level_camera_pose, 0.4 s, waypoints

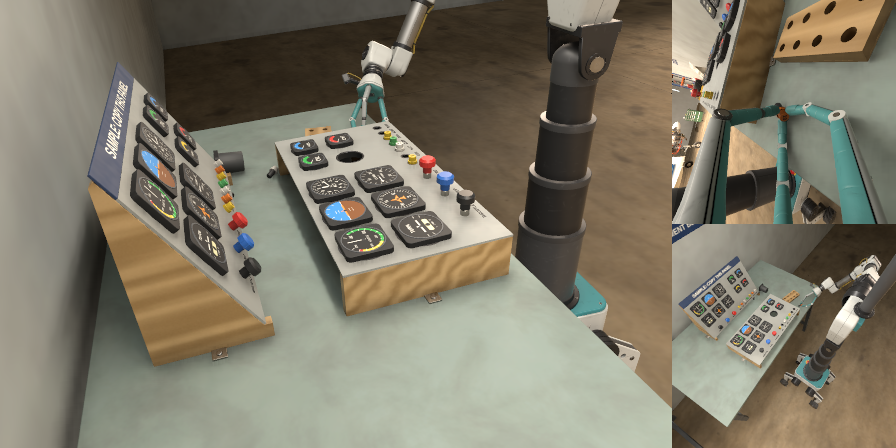R 33 578 1392, -19 51 -84, 11 86 50, 12, tips 0 -14 199, 10 4 199, -12 4 199. Base. Camera 1392, -4 53 85, 100 8 0
R508645598481551416511586550012t500500500i500500500m500500500 B500500500

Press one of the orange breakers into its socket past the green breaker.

R508632598482559421499580560000t500516495i480490491m521491491
